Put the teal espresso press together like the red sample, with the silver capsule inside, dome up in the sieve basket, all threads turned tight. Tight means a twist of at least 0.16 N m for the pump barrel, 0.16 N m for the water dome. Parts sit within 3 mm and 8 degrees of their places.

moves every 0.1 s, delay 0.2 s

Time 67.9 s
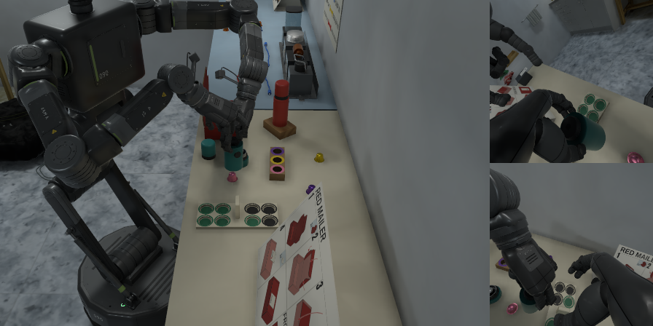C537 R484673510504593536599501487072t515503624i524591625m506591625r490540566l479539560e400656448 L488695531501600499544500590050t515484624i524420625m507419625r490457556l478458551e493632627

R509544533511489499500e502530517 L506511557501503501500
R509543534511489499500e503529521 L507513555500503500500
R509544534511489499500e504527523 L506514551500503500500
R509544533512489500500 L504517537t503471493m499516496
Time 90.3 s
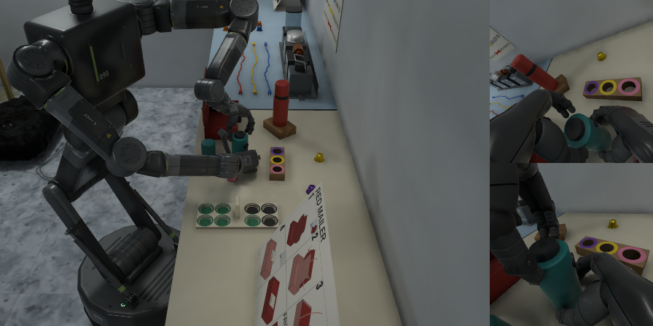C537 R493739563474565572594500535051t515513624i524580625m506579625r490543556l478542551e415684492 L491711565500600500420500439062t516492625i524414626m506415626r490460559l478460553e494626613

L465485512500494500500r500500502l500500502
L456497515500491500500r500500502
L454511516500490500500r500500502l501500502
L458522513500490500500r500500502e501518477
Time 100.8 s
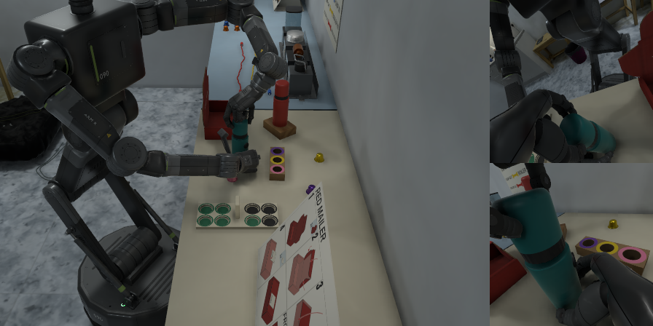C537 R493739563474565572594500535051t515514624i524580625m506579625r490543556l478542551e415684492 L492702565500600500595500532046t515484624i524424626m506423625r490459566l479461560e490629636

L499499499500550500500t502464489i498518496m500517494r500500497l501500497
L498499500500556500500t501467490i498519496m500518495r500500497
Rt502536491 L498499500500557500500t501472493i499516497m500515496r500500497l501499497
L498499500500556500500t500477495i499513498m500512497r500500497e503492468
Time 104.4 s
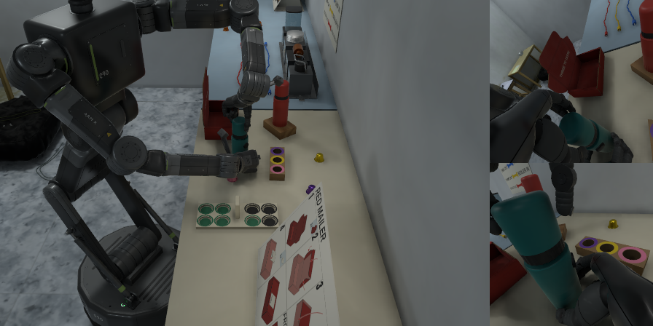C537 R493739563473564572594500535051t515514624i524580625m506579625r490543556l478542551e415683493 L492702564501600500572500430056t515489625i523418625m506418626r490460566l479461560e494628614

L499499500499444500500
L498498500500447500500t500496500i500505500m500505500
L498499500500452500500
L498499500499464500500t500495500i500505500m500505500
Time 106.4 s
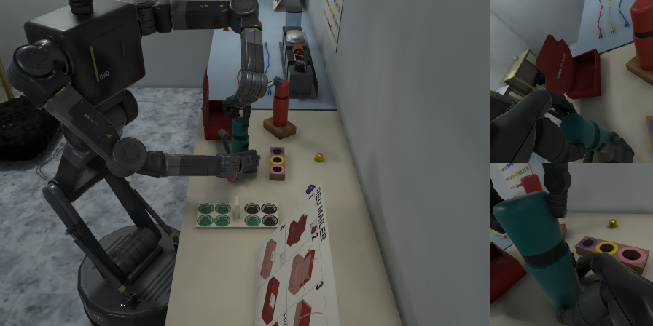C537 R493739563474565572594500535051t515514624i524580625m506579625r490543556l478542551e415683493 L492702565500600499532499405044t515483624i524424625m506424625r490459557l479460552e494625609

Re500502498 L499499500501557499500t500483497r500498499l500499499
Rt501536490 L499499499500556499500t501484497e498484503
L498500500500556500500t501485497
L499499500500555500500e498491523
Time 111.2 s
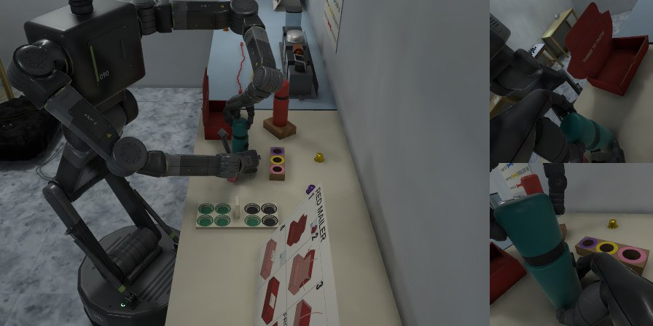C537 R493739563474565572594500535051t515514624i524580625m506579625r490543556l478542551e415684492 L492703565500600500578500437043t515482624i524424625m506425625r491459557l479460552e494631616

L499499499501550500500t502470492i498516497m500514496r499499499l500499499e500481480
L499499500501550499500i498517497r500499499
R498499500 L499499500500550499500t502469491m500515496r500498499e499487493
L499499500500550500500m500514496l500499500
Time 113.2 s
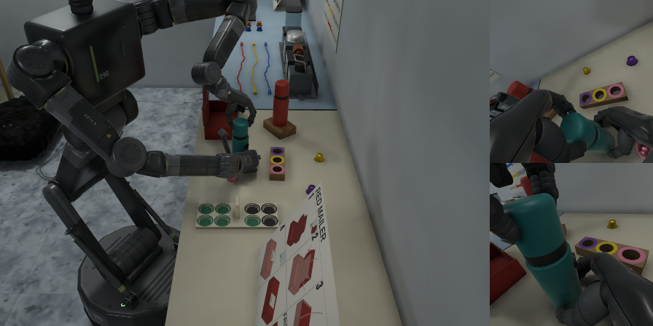C537 R493739563474565572594500534051t516514624i524580625m506579625r490543556l478542551e415684492 L492703565499600500405499468042t517482624i524424625m505426625r490457556l478458551e493616620

L499499499500506499500t496475494i499514497m501510497
L499499499500506500500t496477495i499513498m500509498
L499499499500506500500t495478495e499504507
L498499499500506500500t495476495
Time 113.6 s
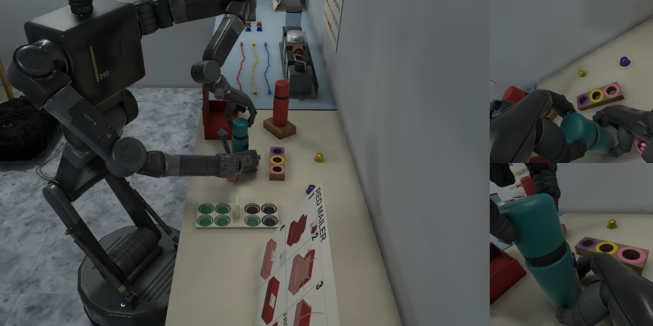C537 R493739563474565572594500534051t516514624i524580625m506579625r490543556l478542551e415684492 L492703565500600500403500475042t517482624i524424625m506426625r490457556l478458551e493616622

R499499500500500500500 L499499500500499500500t495475494m501510497e500499500
Le500497496
hold
hold
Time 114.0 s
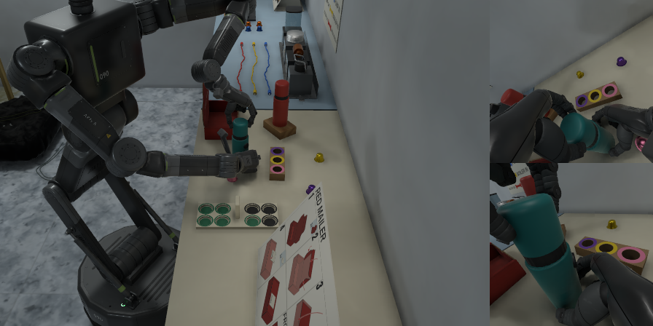C537 R493739563475565572594500533051t516514624i524580625m506579625r490543556l478542551e414684492 L492703565500600500403500476042t515482624i524424626m506425625r490457556l478458551e493616622

hold
R499498499t499526495i499487499m500488498 L498498500t497483496i499509498m500507498
Rt500508500i500496500m500496500 Lt499495500i500503500m500502500e500505505
Rt500499500i500501500m500501500 Lt500501500i500499500m500499500
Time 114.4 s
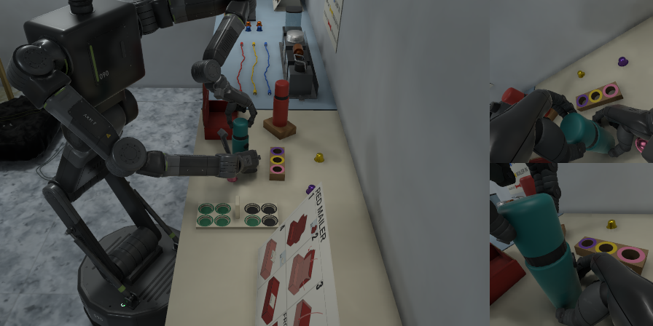C537 R493739563475565572594500534051t516514624i524580625m506579625r490543556l478542551e414684492 L492703565500600500403500476043t515482624i524424626m506425625r490457556l478458551e493616622

Rt500499500i500501500m500501500 Lt500501500i500499500m500499500
Rt500499500i500502500m500502500 L499498499t500501500i500498500m500498500
R499496498t500499500i500502500m500502500e503496497 L499497499t500502500i500498500m500498500
R502489491t500494499i500506500m500506500r500499502l500499501e504490489 L499488499t500506500i500494500m500494500r500501502l500501501e499500507
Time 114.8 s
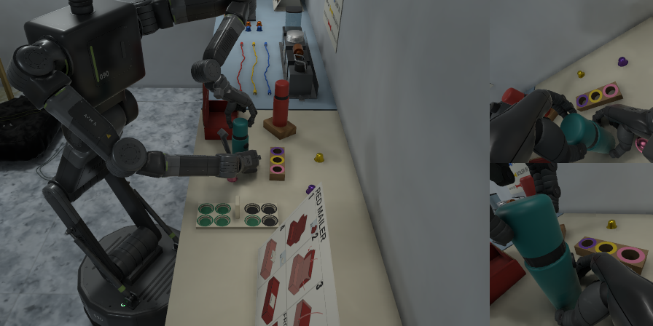C537 R493739563474565572594500534056t516511625i524582626m506581625r490543556l478542551e415684491 L492703565500600500403500476047t516485625i524422626m506423626r490457556l478458551e493618623

R505480482t500493500i500508500m500508500r500498504l500498504 L498477500i500496500m500495500r500502503l501502503
R508471472t499495500i500505500m500505500r500497505l501497504 L498466500t499503500r500502506l501502506
R510466464i500501500r500499506l501499505 L499458500t499500500r500501504l500501504
R511466457t500501500i500499500 L498456499l500500502
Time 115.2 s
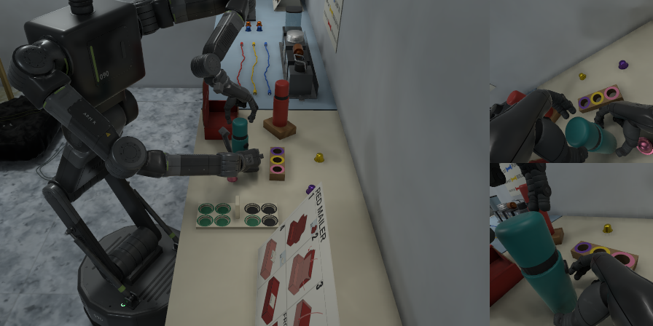C537 R495732556474565572594500534070t515504624i524590626m506588625r490541560l478540554e416679485 L492694565500600499403500476057t516490625i524418626m506418626r490459559l478460554e491615626

R511468455t500501500r500500504l500500503 L499458499r500500502l500500502
R511470455i500499500 L499466500t500499500e491477505
R510472458r500500502l500500502 L499476500r500500502
R508477466r500500501 L498487500r500500502l501500501
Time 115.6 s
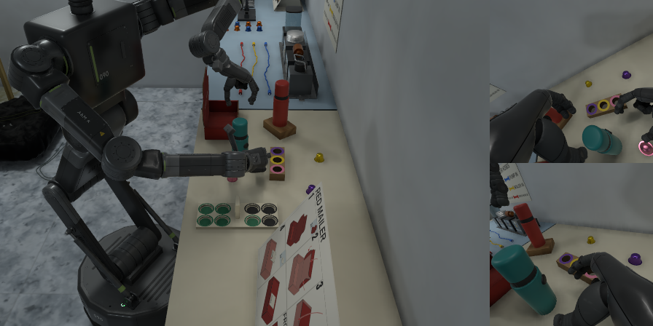C537 R500719538474565572594500534069t515505624i524589626m506588625r490540565l478539558e417672476 L492678565500600499403500476057t515489625i524418626m506418626r490459563l478460558e488605631

R505483476e505486493 Lr500500502l501500501
R502491488
R500496496 Lr500501501l500501501
Lr500501501
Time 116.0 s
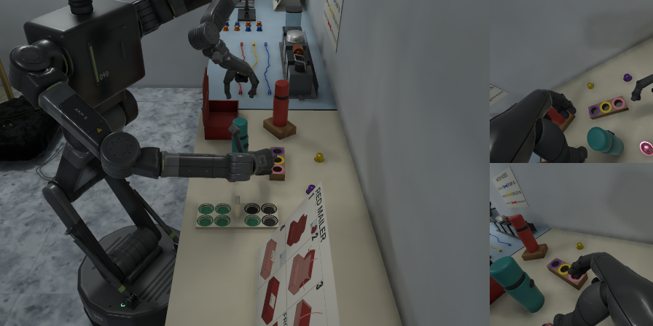C537 R503712527474565572594500534068t515505624i524588626m506588625r490540566l478539559e418667472 L492675565500600500403500476056t515489625i524418626m506418626r490459565l479460559e487603631

hold
hold
hold
hold
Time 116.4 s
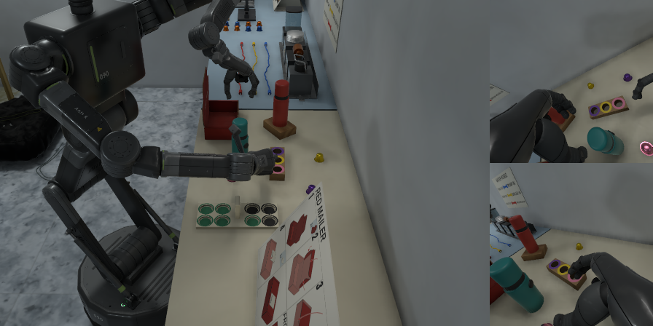C537 R503712527474564572594500534068t515505624i524588626m506588625r490540566l478539559e418667473 L492675565500600500403500476056t515489625i524418626m506418626r490460566l478461560e487603631

hold
hold
hold
hold
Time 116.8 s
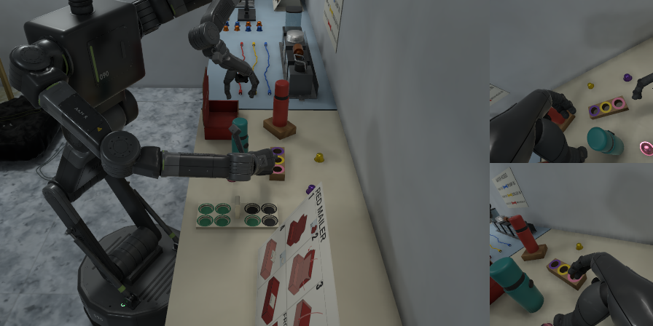C537 R503712527474564572594500534068t515505624i524588626m506588625r490540566l478539559e418667473 L492675565500600500403500476056t515489625i524418626m506418626r490460566l478461560e487603631

done
